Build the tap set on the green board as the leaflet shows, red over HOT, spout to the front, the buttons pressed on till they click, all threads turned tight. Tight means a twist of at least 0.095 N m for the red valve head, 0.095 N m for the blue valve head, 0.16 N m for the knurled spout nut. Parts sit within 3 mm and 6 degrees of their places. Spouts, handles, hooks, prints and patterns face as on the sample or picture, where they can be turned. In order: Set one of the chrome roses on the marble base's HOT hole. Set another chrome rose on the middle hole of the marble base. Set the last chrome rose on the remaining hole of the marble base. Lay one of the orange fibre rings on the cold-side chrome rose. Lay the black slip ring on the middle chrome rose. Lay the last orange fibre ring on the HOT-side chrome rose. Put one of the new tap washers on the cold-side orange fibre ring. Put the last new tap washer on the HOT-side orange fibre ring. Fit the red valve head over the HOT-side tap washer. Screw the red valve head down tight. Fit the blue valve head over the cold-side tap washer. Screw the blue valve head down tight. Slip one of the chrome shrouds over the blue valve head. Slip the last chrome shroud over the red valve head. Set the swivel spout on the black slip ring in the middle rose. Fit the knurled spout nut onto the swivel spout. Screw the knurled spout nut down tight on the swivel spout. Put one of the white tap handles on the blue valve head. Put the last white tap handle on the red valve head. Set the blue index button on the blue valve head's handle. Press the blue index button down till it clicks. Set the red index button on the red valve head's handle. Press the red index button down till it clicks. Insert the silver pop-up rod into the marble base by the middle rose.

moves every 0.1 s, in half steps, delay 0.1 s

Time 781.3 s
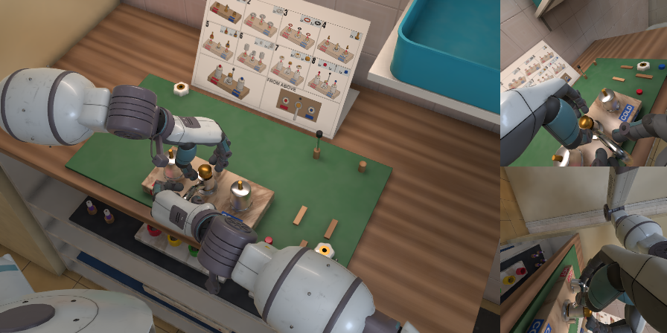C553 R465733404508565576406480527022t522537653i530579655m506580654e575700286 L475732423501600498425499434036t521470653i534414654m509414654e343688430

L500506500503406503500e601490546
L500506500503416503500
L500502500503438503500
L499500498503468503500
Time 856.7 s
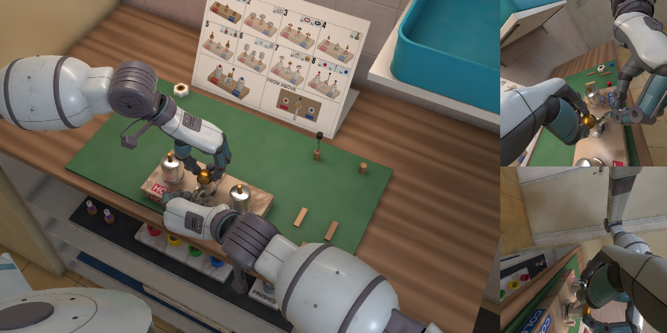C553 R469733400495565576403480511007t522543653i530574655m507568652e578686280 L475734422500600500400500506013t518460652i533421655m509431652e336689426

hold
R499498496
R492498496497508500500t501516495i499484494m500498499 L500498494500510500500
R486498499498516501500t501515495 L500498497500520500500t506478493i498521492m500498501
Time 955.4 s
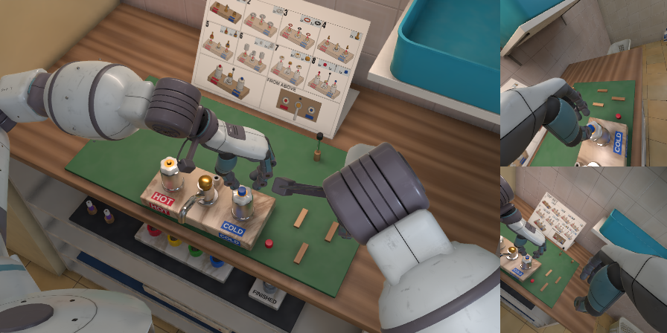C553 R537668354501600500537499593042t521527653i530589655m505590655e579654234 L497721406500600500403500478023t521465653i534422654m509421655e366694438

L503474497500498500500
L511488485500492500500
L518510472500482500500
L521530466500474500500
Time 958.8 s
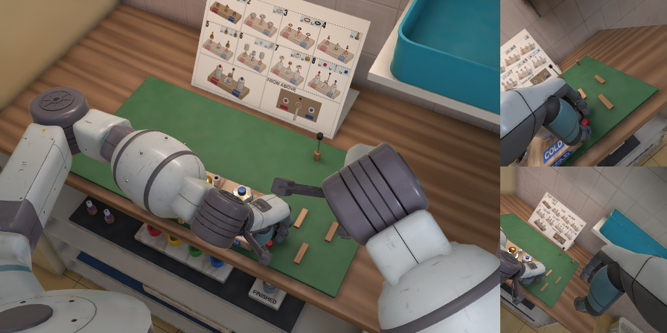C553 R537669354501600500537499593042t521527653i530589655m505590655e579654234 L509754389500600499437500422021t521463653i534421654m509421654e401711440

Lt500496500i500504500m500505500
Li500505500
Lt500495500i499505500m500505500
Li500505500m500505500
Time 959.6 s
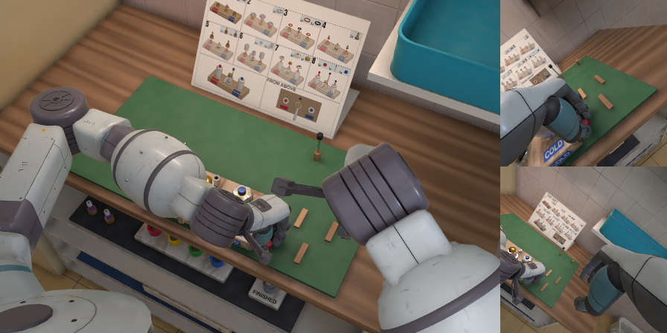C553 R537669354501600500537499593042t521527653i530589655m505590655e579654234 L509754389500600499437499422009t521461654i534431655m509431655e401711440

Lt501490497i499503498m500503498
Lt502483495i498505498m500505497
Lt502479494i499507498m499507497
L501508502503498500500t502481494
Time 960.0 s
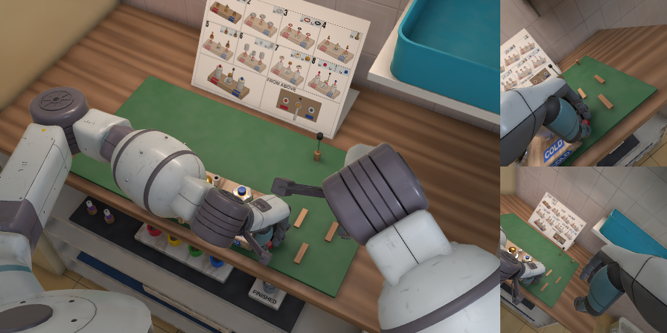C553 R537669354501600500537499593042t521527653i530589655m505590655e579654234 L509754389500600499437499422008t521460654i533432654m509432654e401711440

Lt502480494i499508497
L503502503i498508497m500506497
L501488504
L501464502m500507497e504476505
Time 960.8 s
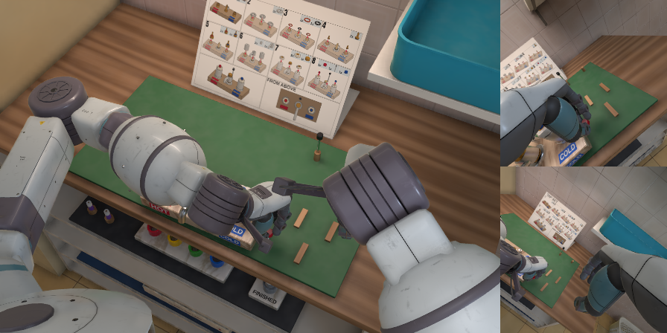C553 R538669354501600500537499593042t521527653i530589655m505590655e579654234 L509737389500600500437500422006t521458653i534432655m509432654e404702441

L459406526500502500500e454450505
L434432543e413464502
L414462557500502500500e376478495
L407486563e351486487
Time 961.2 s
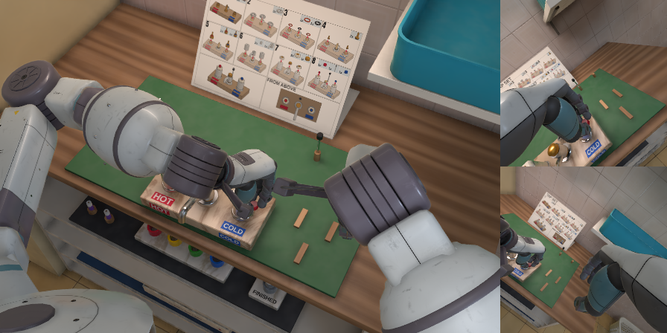C553 R538669354501600500537499593042t521527653i530589655m505590655e579654234 L497722397500600500436501423006t521458653i534432655m509432654e387694441

L404494566500502500500
L405496564498502501500
L409494569
L408496567
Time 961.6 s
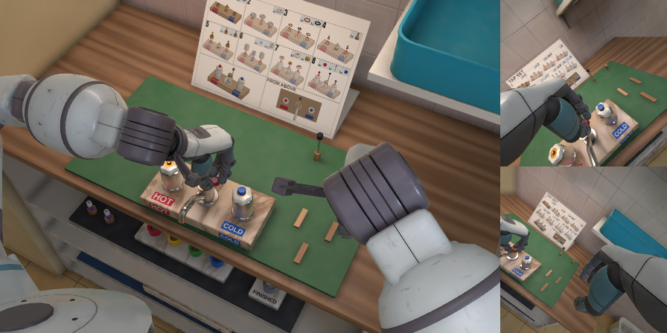C553 R538669354501600500537499593042t521527653i530589655m505590655e579654234 L477720412500600500435500424006t521458653i534432655m509432654e354691434

L404498563500502500500
L410500555
L424506546
L446514532
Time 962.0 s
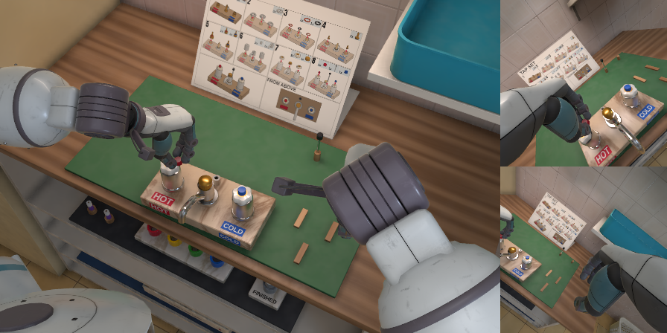C553 R537669354501600500537499593042t521527653i530589655m505590655e579654234 L458721423500600500434500425006t521458653i534432655m509432654e327687420

L473520518
L492518506
L501510502
hold
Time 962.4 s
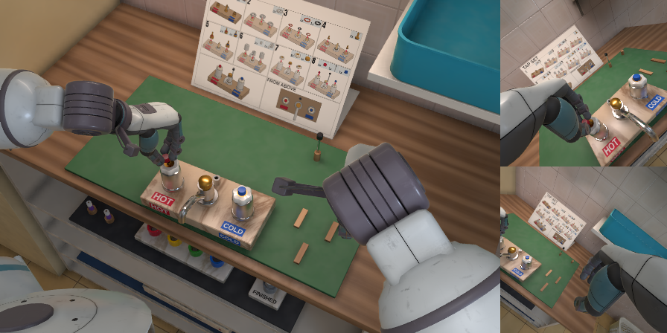C553 R538669355501600500537499593042t521527653i530589655m505590655e579654234 L455724426500600500434500425006t521458653i534432655m509432654e322686416

hold
L502502499
L505502496
L505504496
L506504498
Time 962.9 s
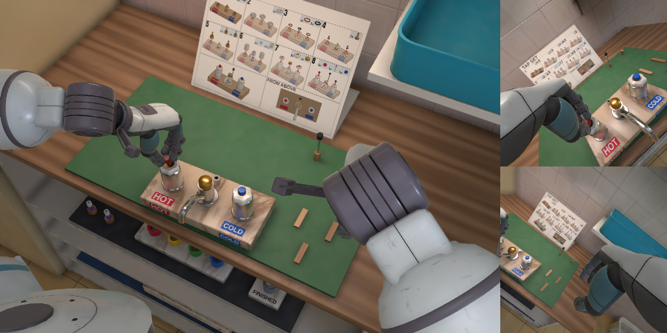C553 R538669354501600500537499593042t521527653i530589655m505590655e579654234 L455724425500600500434500425006t521458653i534432655m509432654e323686417

L503506497
L502508499
L500510500
L500508500
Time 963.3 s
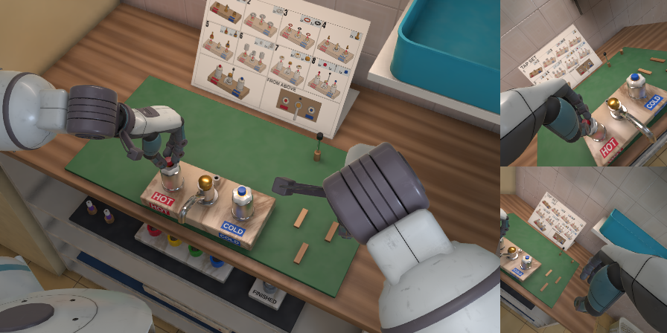C553 R538669354501600500537499593042t521527653i530589655m505590655e579654234 L456725425500600500434500425006t521458653i534432655m509432654e323686417

hold
hold
hold
L500500500
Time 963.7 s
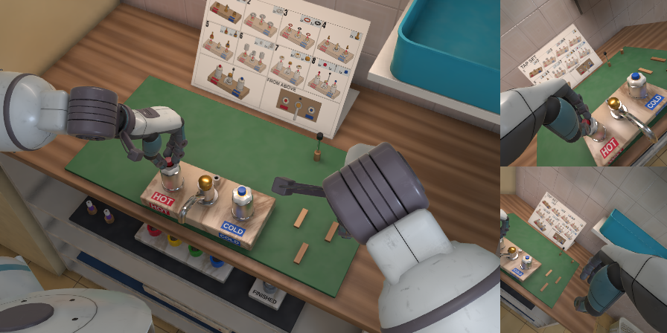C553 R538669355501600500537499593042t521527653i530589655m505590655e579654234 L456726425500600500434500425006t521458653i534432655m509432654e323686417

hold
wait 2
L500500500
hold
hold
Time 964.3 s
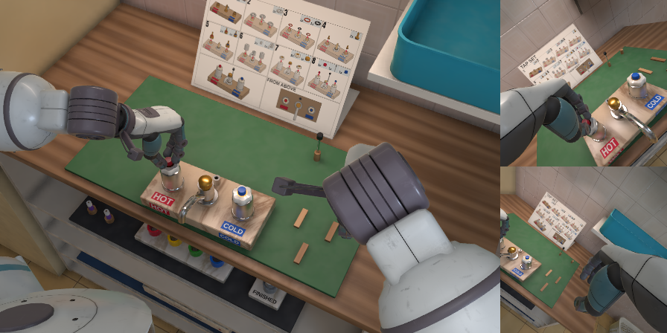C553 R538669354501600500537499593042t521527653i530589655m505590655e579654234 L456726425500600500434500425006t521458653i534432655m509432654e323686417

hold
Lt501488497i499506498m500505498
L499502498t500496499i500502499m500502499
L500504497t500501500i500499500m500499500
hold
Lt500501500i499499500
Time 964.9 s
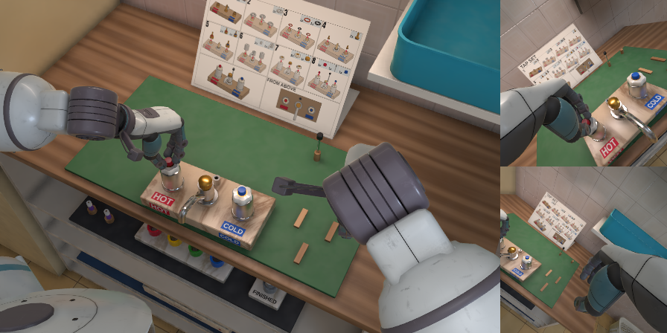C553 R538669355501600500537499593042t521527653i530589655m505590655e579654234 L456726425500600500434500425009t521459654i534430655m509430655e323686417

Lt500501500m500499500
Lt500503500i500497500m500497500
Lt501506499i500491499m500491499
Lt501504500i500490499m500491499
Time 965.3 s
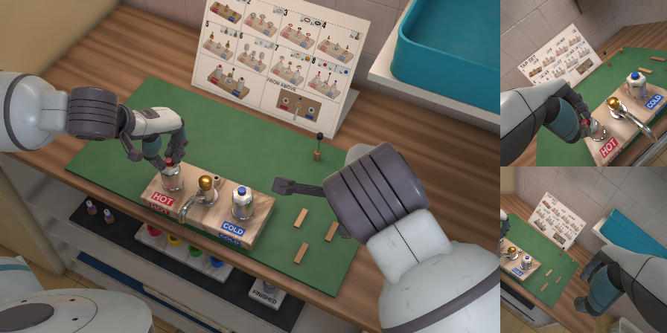C553 R538669354501600500537499593042t521527653i530589655m505590655e579654234 L456726425500600500434500425015t521462653i534427655m509426655e323686417

Lt501501500i500495500m500492499
Lt500498500m500498500
Lm500501501
L500498500m500503501
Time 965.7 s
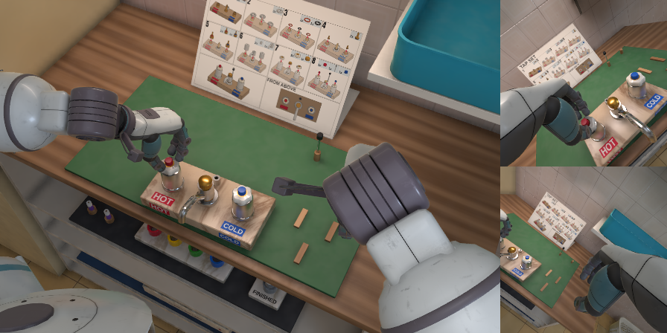C553 R538669354501600500537499593042t521527653i530589655m505590655e579654234 L456726425500600500434500425022t521463653i534421655m509420654e323686417

L500494500m500502500
L500490500
L500486500
L500486500
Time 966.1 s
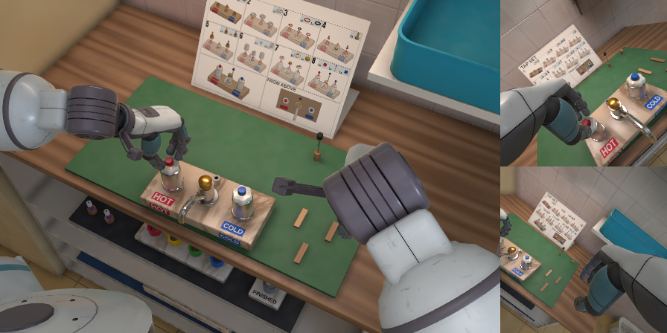C553 R538669354501600500537499593042t521527653i530589655m505590655e579654234 L456724425500600500434500425020t521462653i534421655m509422654e323686417

hold
L500498500
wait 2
L502500509t500499500i500502500m500502500
L506500513t500496500i500505500m500505500
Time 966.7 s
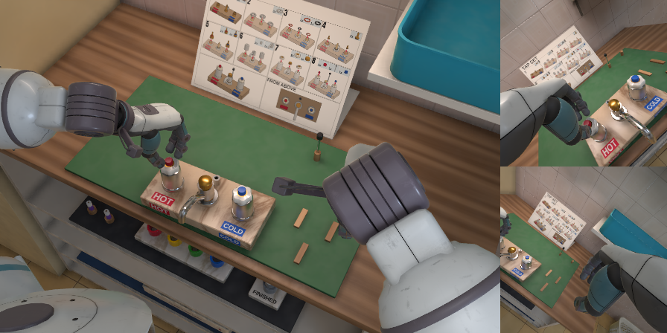C553 R538669354501600500537499593042t521527653i530589655m505590655e579654234 L456723425500600500434500425020t521462653i534421655m509422654e324686418

L505500512i500505500
Lt500496500i500506500m500505500
L500500500t500496500i500506500m500505500
L499502498t500496500i500506500m500505500
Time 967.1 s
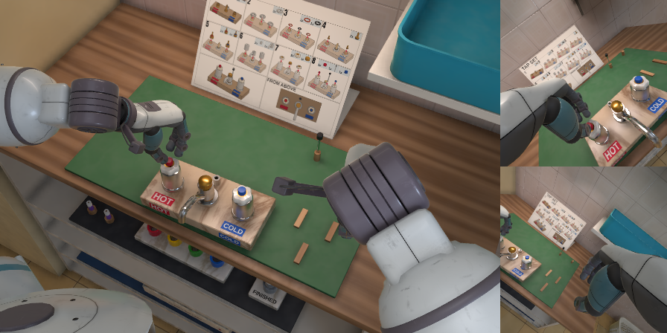C553 R538669355501600500537499593042t521527653i530589655m505590655e579654234 L456723427500600500434500425010t521458653i534428655m509428654e324686418

L500506500t500496500i500506500m500505500
L500508500t500496500i499505500m500505500
L501512502t500496500m500504500
L501516502t500496500
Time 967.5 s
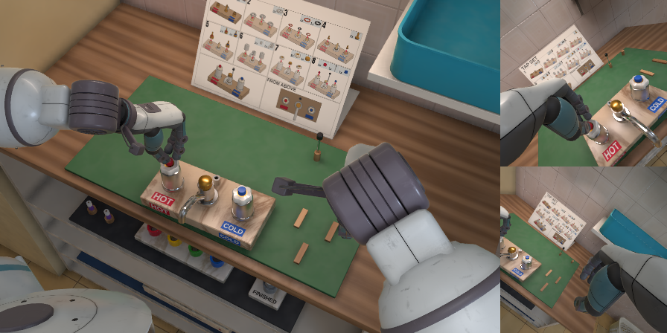C553 R538669354501600500537499593042t521527653i530589655m505590655e579654234 L456724427500600500434500425001t521454653i534434655m509433655e324686418

L501520502t500495500
L500526503t501497499i500502499m500501499
L501532504t502492497i500504498m500504498
L502536506t502487495i499506497m499506497
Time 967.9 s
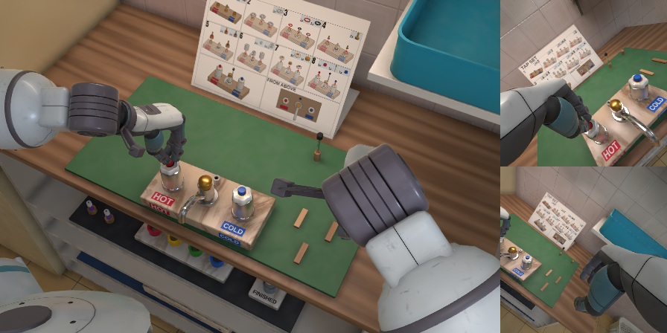C553 R537668354501600501537499593042t521527653i530589655m505590655e579654234 L456725426500600500434500425000t520451653i533436654m509436654e324686418

L504536507t503484495i498507498m499508497
L504536507i498506498
hold
hold
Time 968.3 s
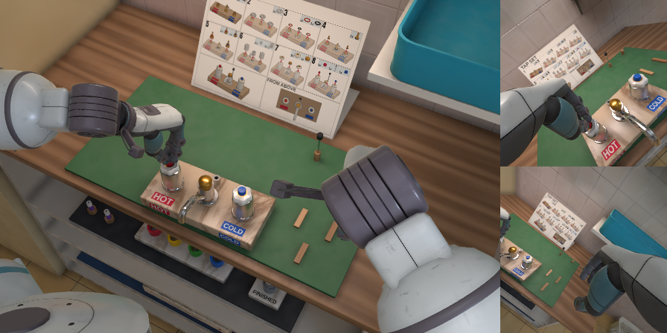C553 R537668354501600501537499593042t521527653i530589655m505590655e579654234 L456725426500600500434500425000t520451653i533439654m509437654e324686418

L504528507
L502518506t502491497i500499499m500501498
L502508506t501503499i501491500m500491499
L502500506t501511500i502484501m500488499
L502494506t501513501i501487501m500485501
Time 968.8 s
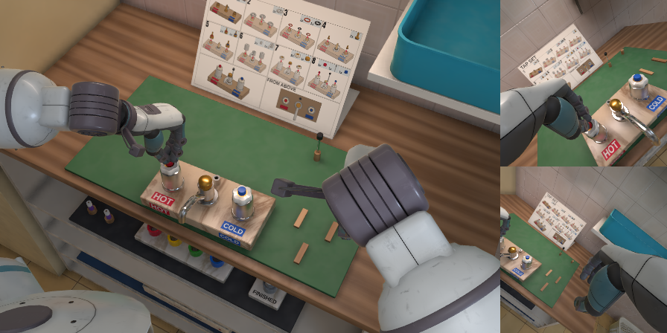C553 R537669354501600500537499593042t521527653i530589655m505590655e579654234 L456725427500600499434499425000t521452652i533435653m509433653e324687418

L501486502t500512501i500490501
L500476497t500508501
L502468499t500502500
L517460504500504500500t500499500i500499500
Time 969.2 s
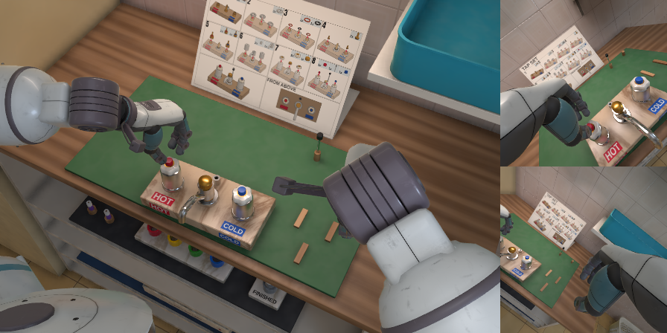C553 R538669354501600500537499593042t521527653i530589655m505590655e579654234 L457721427500600500434500425023t521465653i534422654m509421654e325686419

L540456511500508500500t500498500
L572472518500510500500
L599492524500512500500e603524560
L610508528501512502500e609524558
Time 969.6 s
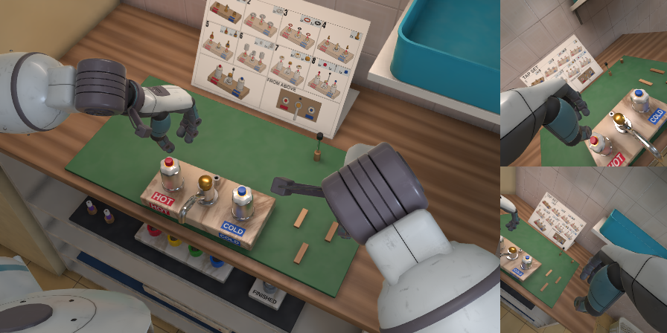C553 R537668354501600500537499593042t521527653i530589655m505590655e579654234 L467714430500600500430500429022t521464653i534421654m509421654e341690428

L613510528500512500500e609524549
L611512527502512499500e604522540
L608512526502514499500e601520533
L610512528502514499500e601520527
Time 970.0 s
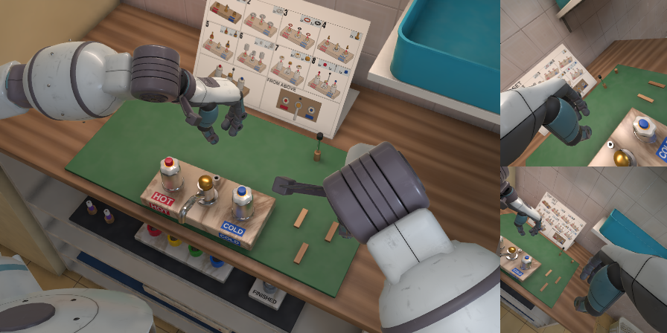C553 R538669355501600500537499593042t521527653i530589655m505590655e579654234 L491717435499600500424499435022t521464653i534421654m509421654e364695437

L613512528502512499500e600518523
L613514528502512499500
L610512528502512499500
L610514528502512499500
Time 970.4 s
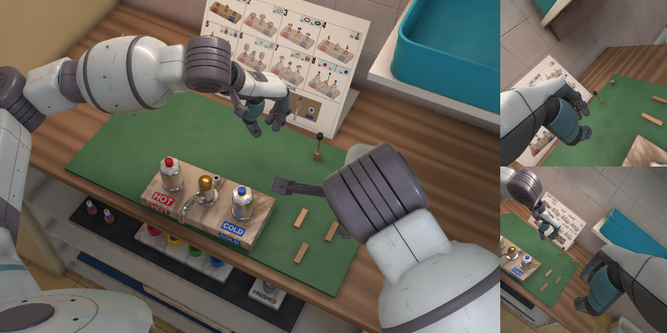C553 R538669355501600500537499593042t521527653i530589655m505590655e579654234 L514719441499600499418499443022t521464653i534421654m509421654e386698441

L607514528503512497500e593510502
L593518524503510497500e575506499
L574518519500508497500
L543522514
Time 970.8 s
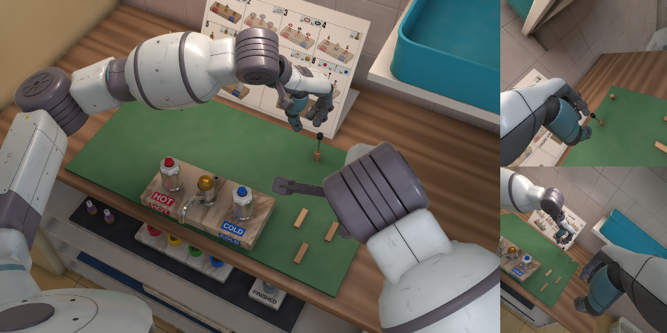C553 R538669355501600500537499593042t521527653i530589655m505590655e579654234 L535722446499600500414499450022t521463653i534421654m509421654e404700441

L516522507
L503516503
hold
L500502500502500499500
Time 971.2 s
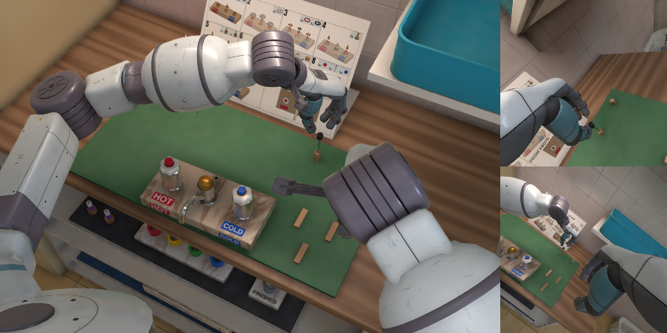C553 R537669355501600500537499593042t521527653i530589655m505590655e579654234 L539726447500600500413499451022t521463653i534421654m509421654e405701441

hold
Lt500499500i500501500m500501500
L500510500t500498500
L500518500t501493498i499503499m500503499
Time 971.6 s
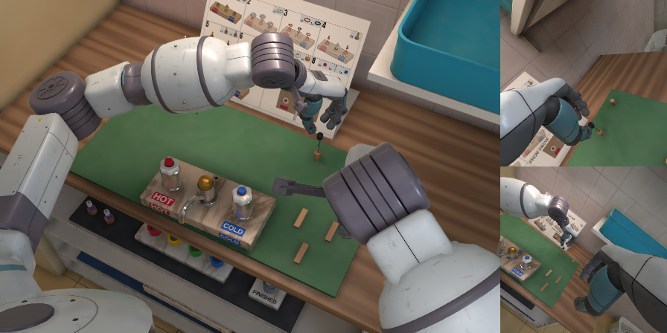C553 R538669354501600500537499593042t521527653i530589655m505590655e579654234 L539726447500600500413500451021t521463653i534422654m509421654e405702441

L502524499t500499500i500501500m501500500
L503524500t500495499i500502499m500502499
L503530500t500493498i500504499m500504499
L501532502t500502501i500499501m500500501
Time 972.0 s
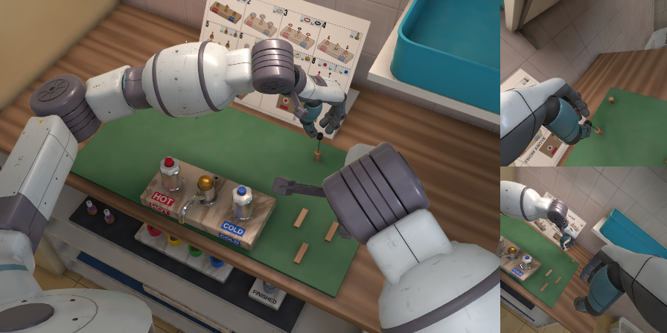C553 R538669354501600500537499593042t521527653i530589655m505590655e579654234 L540731447500600500413500451015t522459652i533424654m509423654e405704441

L500528500
L500518500
Li500499500
L500502500
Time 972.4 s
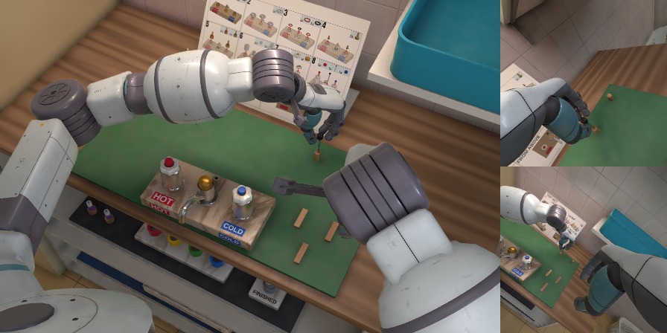C553 R538669355501600500537499593042t521527653i530589655m505590655e579654234 L540736447500600500413500451018t522461653i533423655m509423655e404706440

hold
hold
hold
hold
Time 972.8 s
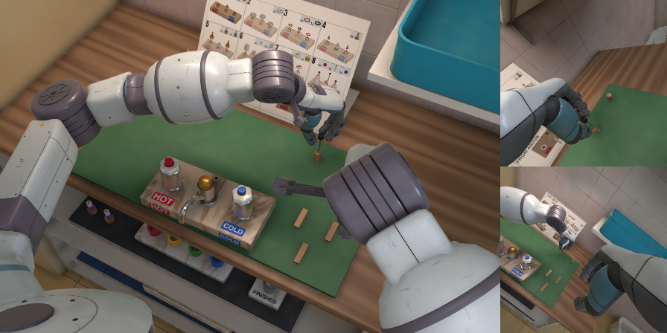C553 R538669354501600500537499593042t521527653i530589655m505590655e579654234 L540736447500600500413500451018t522461653i533422655m509423655e404706440

Lt500496500i500504500m500504500
Lt500494500i500505500m500505500
Li500505500m500506500
Lt500495500i500505500m500506500
Lt500495500i500505500m500506500
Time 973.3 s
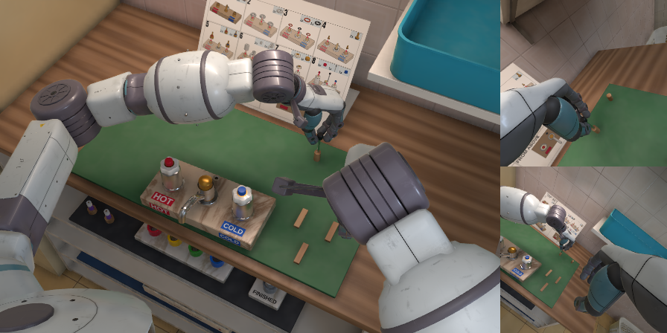C553 R538669354501600500537499593042t521527653i530589655m505590655e579654234 L540736447500600500413500451008t522456654i534428655m509428655e404706440

Lt499500500i500506500m500501500
Lt500496498i500501499m500502498
L500502500t500491497i499502498m499504497
Lt501487496i499502498m499505497
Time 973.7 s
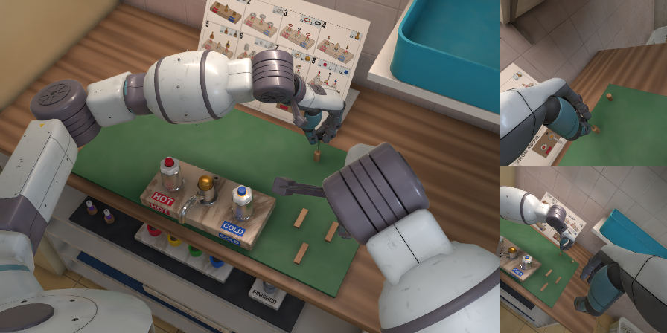C553 R538669354501600500537499593042t521527653i530589655m505590655e579654234 L540736447500600500413500451005t521456653i534430655m509430654e404706440

Lt501491498m499504499
Li499504499m500504499
hold
L500492500
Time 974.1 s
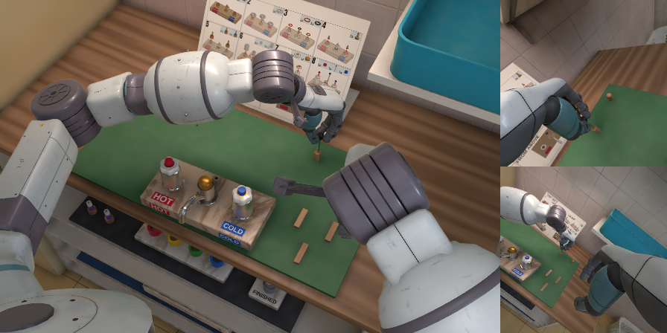C553 R538669354501600500537499593042t521527653i530589655m505590655e579654234 L540736447500600500413500451004t522454653i534429655m509431655e404706440

L500480500
L500460500e503476503
L499440498
L482428494t501492497i499505498
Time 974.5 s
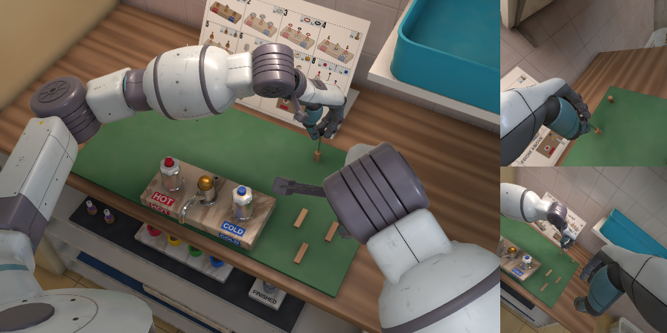C553 R538669355501600500537499593042t521527653i530589655m505590655e579654234 L540729447500600500413500451004t522454653i534429655m509431655e405702441

L453434482500502500500
L423452474i499506498m500504498
L404476466500502500500t501491497e412486501
L394494464t501490497e398488497
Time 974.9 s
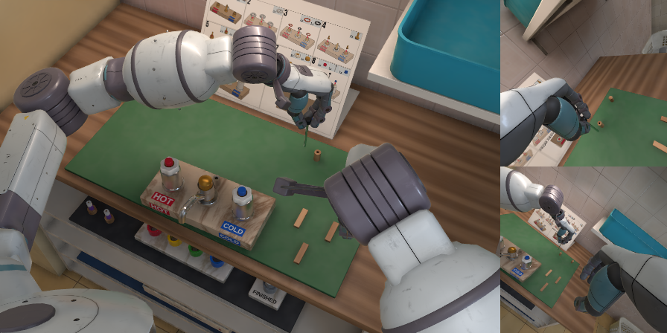C553 R538669354501600500537499593042t521527653i530589655m505590655e579654234 L526718442501600501413501452003t522454653i534429654m509431654e393699442

L393500462498502501500t501489497e391492492
L393502462498502501500e396492485
L393502462e390488481
L393502462498502501500
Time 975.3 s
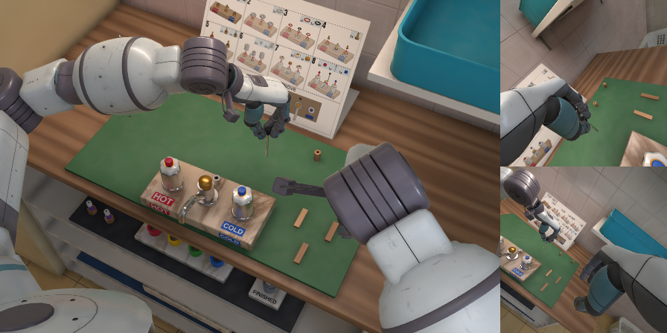C553 R538669355501600500537499593042t521527653i530589655m505590655e579654234 L503718435501600501412502452003t522454653i534429655m509431654e370696439

L393502462
L402504465498502501500
L416508469
L441516479497502503500
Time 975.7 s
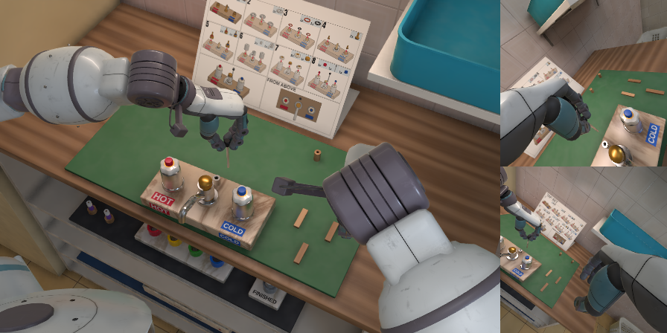C553 R537669354501600500537499593042t521527653i530589655m505590655e579654234 L485718428501600501412502453003t522454653i534429655m509431654e353694434

L471522490
L492520496
L500512500
hold
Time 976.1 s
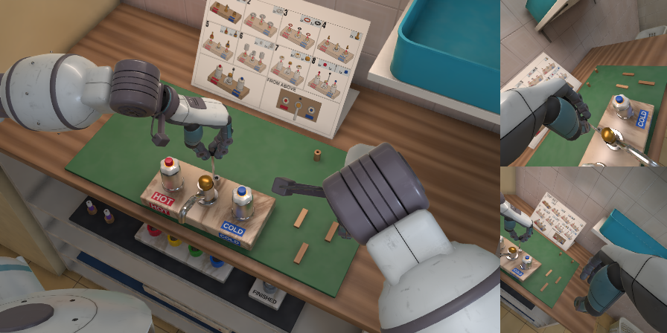C553 R538669355501600500537499593042t521527653i530589655m505590655e579654234 L479722426500600500411500454003t522454653i534429655m509431654e344693430

hold
hold
L502502499502500499500
L506504498502500496500
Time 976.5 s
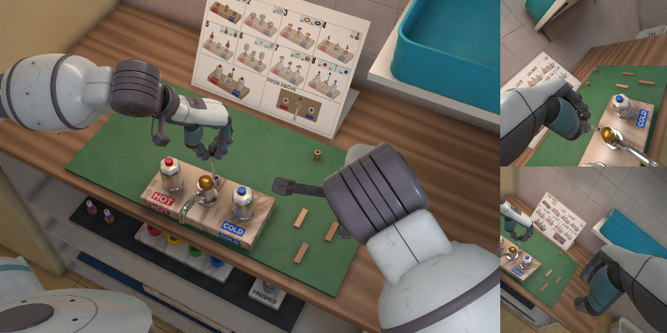C553 R538669354501600500537499593042t521527653i530589655m505590655e579654234 L479722426500600500411500454003t522454653i534429655m509431654e344693430

L504510499
L502514499t501490497i498507498
L500522500
L498524501499500498500
